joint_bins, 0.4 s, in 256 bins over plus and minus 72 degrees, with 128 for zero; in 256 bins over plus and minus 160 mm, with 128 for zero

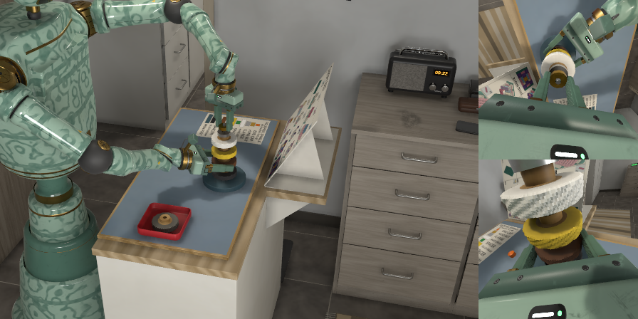R joints 59 0 -104 65 -24 -46 -56, 549 138 83, 80 55 -25, 57 -82 2, 77. L joints 103 20 -113 72 131 -90 144, 546 135 218, -1 1 -100, -93 35 1, 31. Torso joints 435. Base. Camera 1062 -1537 1245, -22 80 -55, 96 28 1

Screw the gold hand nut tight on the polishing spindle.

128 128 128 128 128 128 128 156 118 131 146 128 121 114 45 0 128 128 128 128
